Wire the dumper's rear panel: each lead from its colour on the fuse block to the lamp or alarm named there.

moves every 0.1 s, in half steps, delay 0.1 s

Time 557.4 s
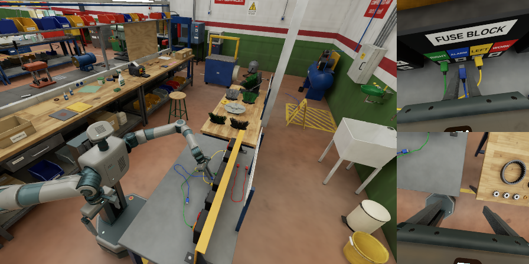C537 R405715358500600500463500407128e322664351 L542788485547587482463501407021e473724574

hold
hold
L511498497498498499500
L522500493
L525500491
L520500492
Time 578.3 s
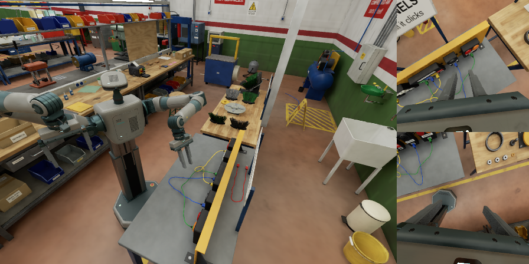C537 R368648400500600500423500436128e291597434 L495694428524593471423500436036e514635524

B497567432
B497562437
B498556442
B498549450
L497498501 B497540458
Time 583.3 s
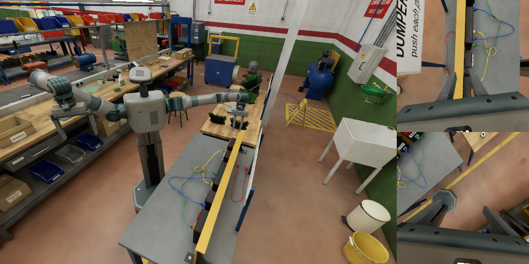C537 R358648432500600500408500461128e294597486 L595707544494596472403501524040e559677629

L623520558504514497500
L629524543504512497500
L628536527
L621552514502504496500
L604578500
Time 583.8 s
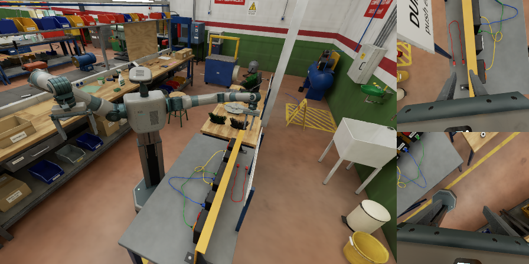C537 R358648432500600500408500461128e294597486 L619712553491596474405500532040e563673621

L581600488
L552618475
L528628467
L507630461500500496500
L495630459
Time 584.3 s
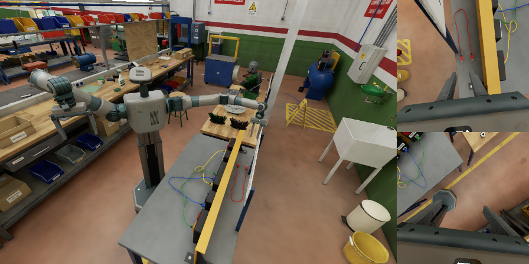C537 R358648432500600500408500461128e294597486 L633738549492596475405501532040e566672612

L487622459
L486612463
Re505500496 L489596469e511508463
L489582474
L492560480
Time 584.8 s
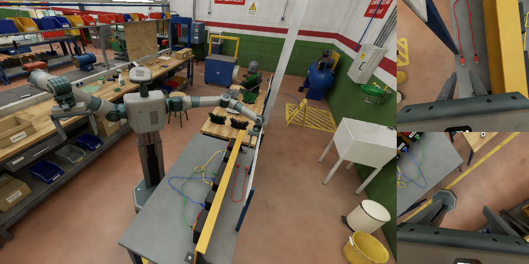C537 R358648432500600500408500461128e294597486 L631761541493596475405502532040e568675606

L493544487
L495526493
hold
L496502498
hold
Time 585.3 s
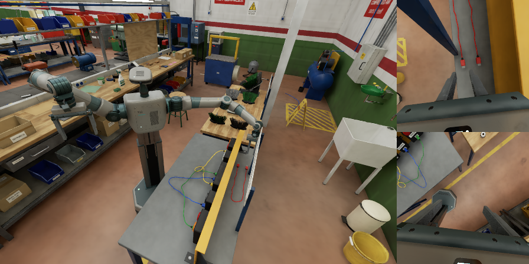C537 R358648432500600500408500461128e294597486 L631768539493596475405502532040e569676603

hold
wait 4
L493496501
hold
hold
hold
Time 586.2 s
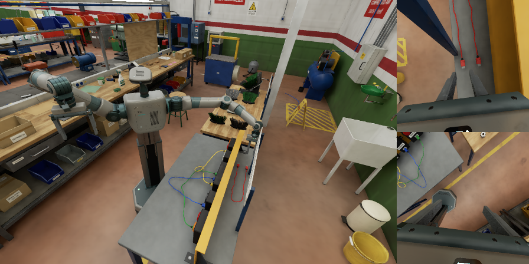C537 R358648432500600500408500461128e294597486 L630768539493596475405502532040e569676603

L494512495
L492530489
L490552484
L491564479
L489572478500498500500
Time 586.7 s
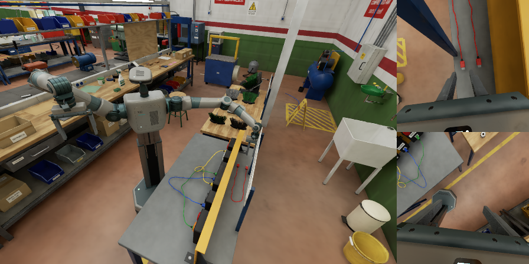C537 R358648432500600500408500461128e294597486 L629773537493596475405502532040e569678599

L488574476
L489576478
L490574477e505534444
L491574479e503536443
L492570480
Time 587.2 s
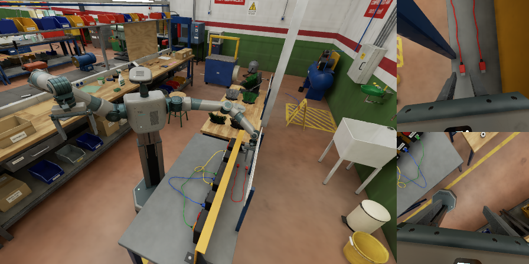C537 R358648432500600500408500461128e294597486 L627791531493596475405501532040e570684589

L492560485
L495546488
L497526494
L497512496
hold
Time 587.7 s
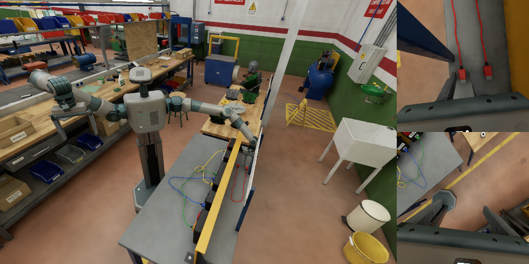C537 R358648432500600500408500461128e294597486 L627801529493596475405501532040e570690583

hold
hold
L497496501500500500460
hold
hold
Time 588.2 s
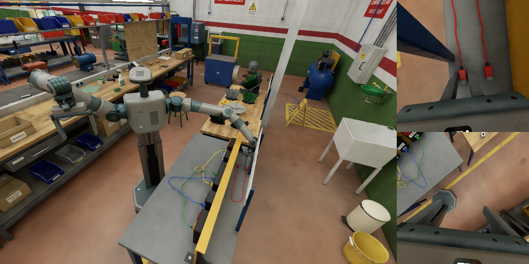C537 R358648432500600500408500461128e294598486 L627801529493596475405502532021e570690583

hold
L496490503
L497480505
L499464511
L501450516
L500434521
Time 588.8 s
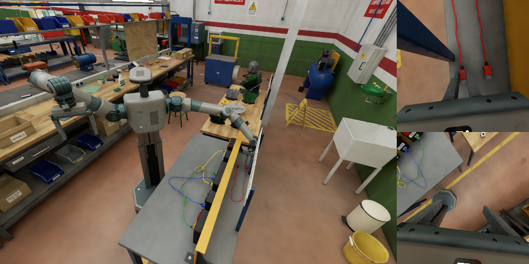C537 R358648432500600500408500461128e294597486 L627796530493596475405502532021e570687586

L504422522
L504408527
L505396530e497454553
L506384532
L506374535
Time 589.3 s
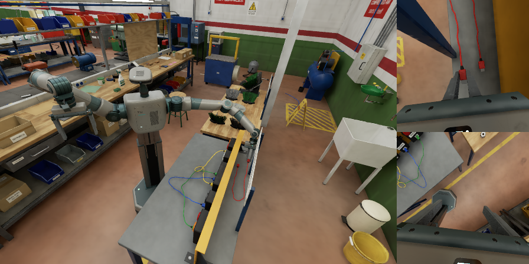C537 R358648432500600500408500461128e294597486 L629778535494596475405502532021e570678598

L507368538
L506366539
L506364539
L506364537501500498500
L503364533500500496500
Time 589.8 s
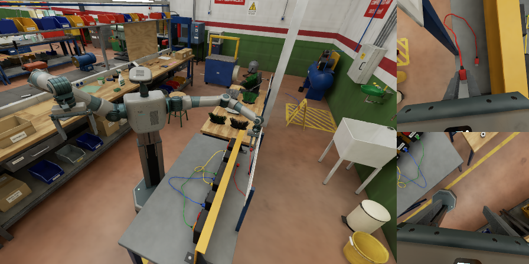C537 R358648432500600500408500461128e294597486 L631748544494596474405502532021e567673610

L501362528499498488500
L499362524497498480500
L497360523494496472500
L494360520491496466500e476518559
L492358516491496461500e477522553
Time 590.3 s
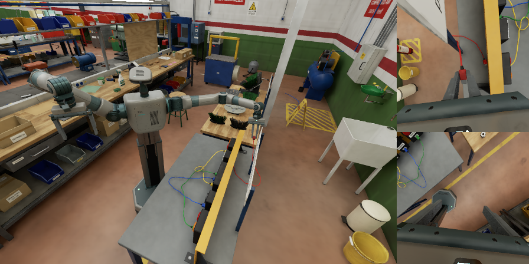C537 R358648432500600500408500461128e294597486 L631719548511595471406520529021e563674622

Re505502498 L492358511492496460500e480522542
L491356509490496459500e483516532
L489358508490496459500e487512525
L487356507491496457500
L487356507491496457500
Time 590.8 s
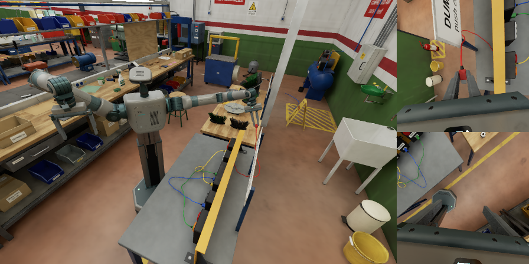C537 R358648432500600500408500461128e294597486 L630690550540585466416549524021e559678630

L488354505491496457500
L490354506491496457500
L491352504491496457500
L492350503490496454500e507492483
L490350502490496454500
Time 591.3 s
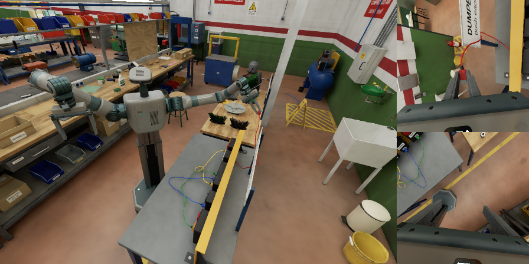C537 R358648432500600500408500461128e294597486 L628660551565566463435574518021e559676630

L490348502490494454500
L492348503490494454500
L493348501490494454500
L493348501490496454500
L491346500490496454500
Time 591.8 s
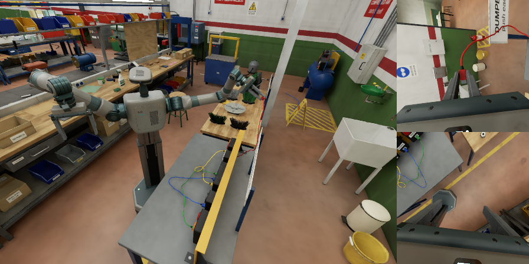C537 R358648432500600500408500461128e294597486 L627629551584539462462592511021e561672625

L491346500488496453500
L491346500489494456500
L493348501490496459500
L493348501493496467500
L493352501494498477500e514440444
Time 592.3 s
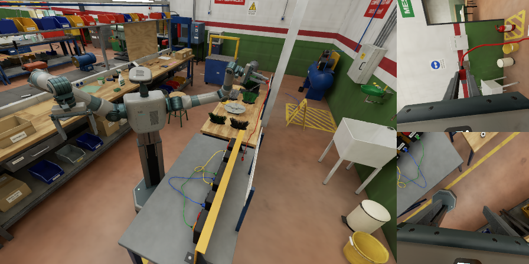C537 R358648432500600500408500461128e294597486 L626597551592512463489599504021e564665618

L491354500497498485500e512420430
L491356500e506408429
L490358502
L490356502
L490360502
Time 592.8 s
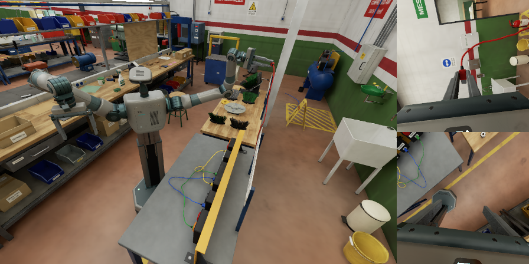C537 R358648432500600500408500461128e294597486 L626571550592508463493600503021e565646602

L490366502
L491378500
L492390503e464406456
L494404503
L494416503
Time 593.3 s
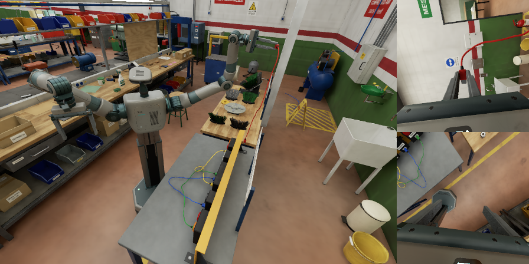C537 R358648431500600500408500461128e294597486 L625544550593508463493600503021e559624591

L494430503
L495444502
L495460502
hold
hold
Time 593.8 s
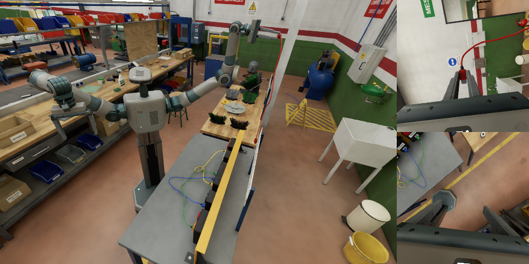C537 R358648432500600500408500461128e294597486 L625536550593507463493600503021e553614586

L498496504
hold
hold
hold
L495496502
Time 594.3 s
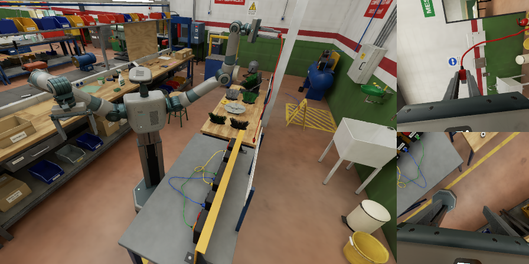C537 R358648432500600500408500461128e294597486 L625535550593507463493600503021e553614586

hold
L494496503
L494498503
hold
hold
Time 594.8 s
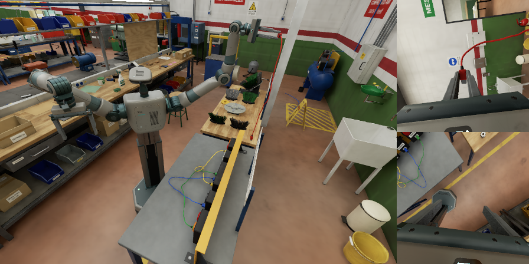C537 R358648432500600500408500461128e294597486 L624535550593507463494600503021e553614586

hold
hold
hold
hold
hold
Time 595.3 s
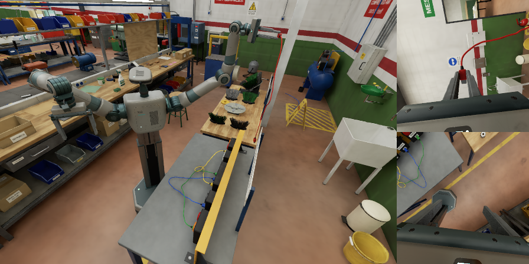C537 R358648432500600500408500461128e294597486 L624535550593507463494600503021e553614586

hold
hold
hold
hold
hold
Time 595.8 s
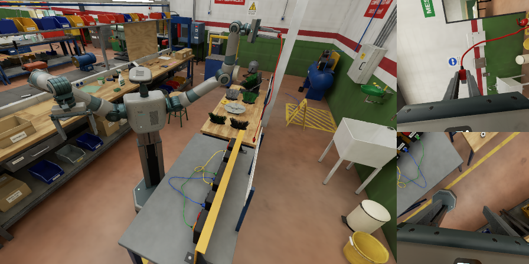C537 R358648432500600500408500461128e294597486 L624535550593507463494600503021e553614586

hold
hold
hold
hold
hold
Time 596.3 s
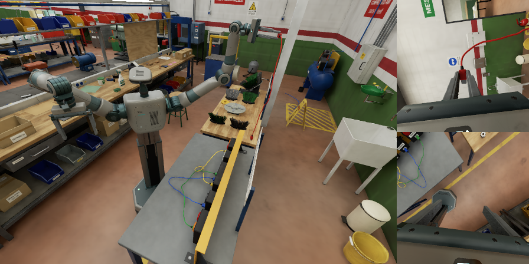C537 R358648432500600500408500461128e294597486 L624535550593507463494600503021e553614586

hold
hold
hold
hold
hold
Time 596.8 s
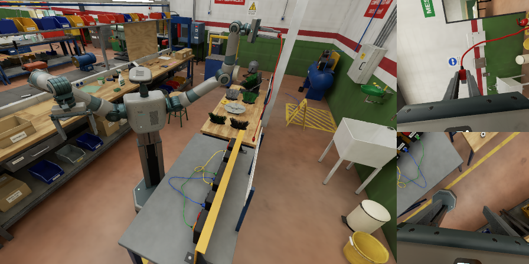C537 R358648432500600500408500461128e294597486 L624535550593507463494600503021e553614586

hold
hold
B499499501
B497492507
B493480517
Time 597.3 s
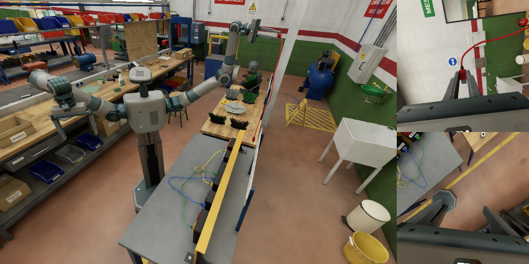C537 R359648431500600500408500461128e294597485 L624536551593507464493600503021e552614587

L489494503498500499500 B488467528
B484456537
B481447544
B479441550
B478438553
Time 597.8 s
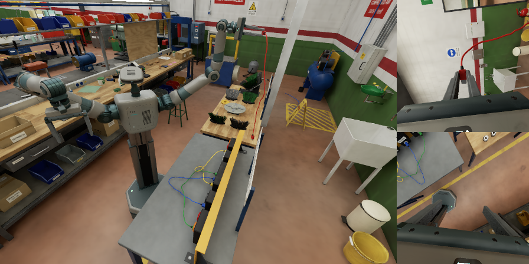C537 R353648425500600500414500449128e282598469 L599535580597506477494600501021e524614605

B478437554
L509504500 B479440552
B481446547
B484454540
B487463531
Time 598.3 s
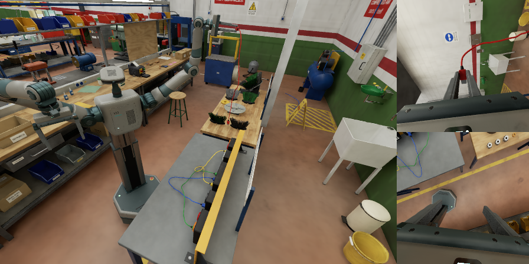C537 R348649414500600500425500434128e272597447 L562535612600507495493600500021e486614623

B490475522
B495488511
hold
hold
hold
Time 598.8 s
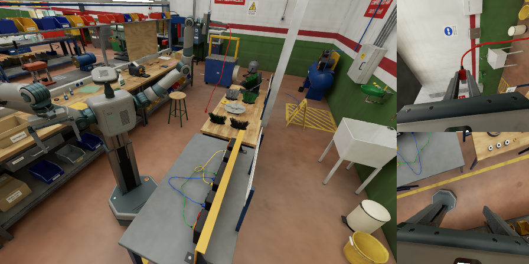C537 R349648413500600500427500431128e270597441 L558536617600507498493600500021e477614626

hold
hold
hold
hold
hold
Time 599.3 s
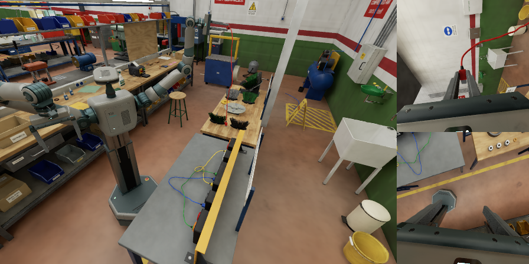C537 R348648413500600500427500431128e270597442 L556535617600507498493600500021e477614626

hold
hold
hold
hold
hold
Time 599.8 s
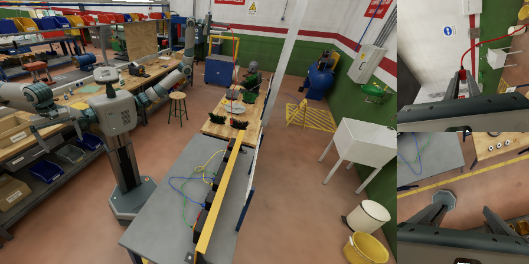C537 R349648413500600500427500431128e270597442 L557535617600507498493600500021e477614626

hold
hold
hold
hold
L497498501
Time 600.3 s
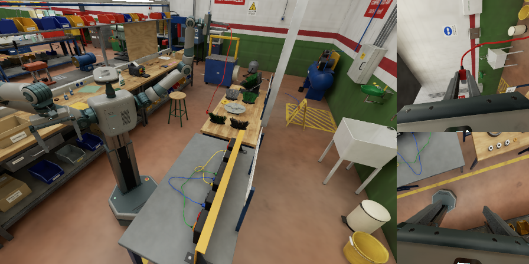C537 R349648413500600500427500431128e270597441 L557535617600507498493600500021e477614626

hold
hold
hold
hold
hold
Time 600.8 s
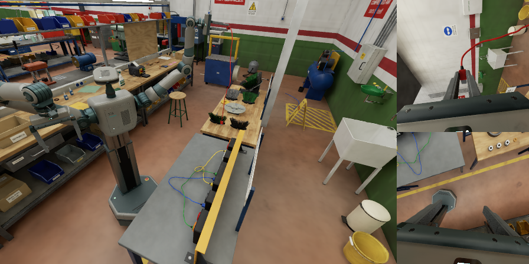C537 R349648413500600500427500431128e270597442 L557535617600507498493600500021e477614626

hold
hold
hold
hold
hold
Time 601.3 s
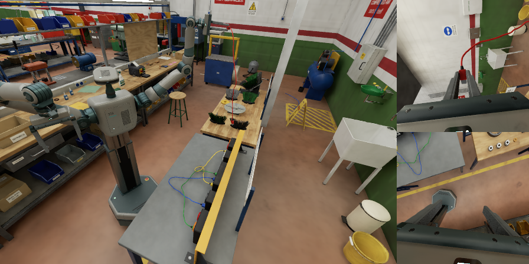C537 R349648413500600500427500431128e270597442 L557535617600507498493600500021e477614626

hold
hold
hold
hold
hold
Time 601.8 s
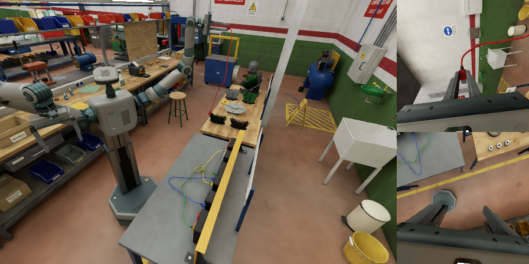C537 R349648413500600500427500431128e270597442 L557535617600507498493600500021e477614626

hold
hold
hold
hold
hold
